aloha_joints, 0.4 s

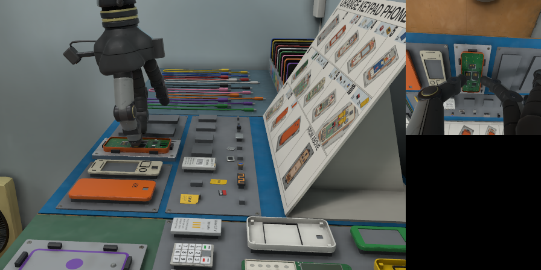R joints 23 48 19 110 -35 22 -68, 699 -88 43, 10 1 -99, 0 100 1, 29, tips 0 -27 176, 30 124 157, 0 25 178, -30 124 157. Torso joints 573. Camera 866 -776 293, -7 93 -35, 100 7 0
[0.406, 0.845, 0.329, 1.912, -0.618, 0.378, -1.195, 0.19, 0.000, -0.027, 0.176, 0.030, 0.124, 0.157, 0.000, 0.025, 0.178, -0.030, 0.124, 0.157, 0.573]

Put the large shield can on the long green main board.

[0.421, 0.819, 0.349, 1.920, -0.607, 0.400, -1.206, 0.19, 0.000, -0.027, 0.175, 0.030, 0.124, 0.157, 0.000, 0.025, 0.178, -0.030, 0.124, 0.157, 0.573]
